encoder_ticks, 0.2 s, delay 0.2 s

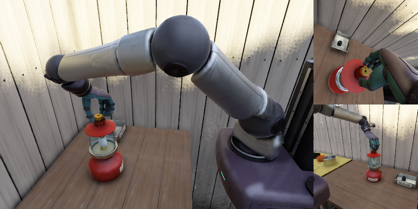R joints -31 53 -56 74 5 77 98, 582 -100 1096, 0 1 -100, -37 -93 -1, 39, tips 15 20 124, 21 75 125, 4 74 125, -13 74 121, -28 76 109. Torso joints 769. Base. Camera 312 483 1457, 8 -88 -46, -100 -9 1
1692,2648,1414,2885,2109,2922,3157,39,15,20,124,21,75,125,4,74,125,-13,74,121,-28,76,109,769,0,0,2048

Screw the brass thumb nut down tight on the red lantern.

1664,2431,1505,3166,1957,2432,2707,38,15,20,124,21,74,125,4,73,125,-13,73,121,-28,75,109,769,0,0,2048
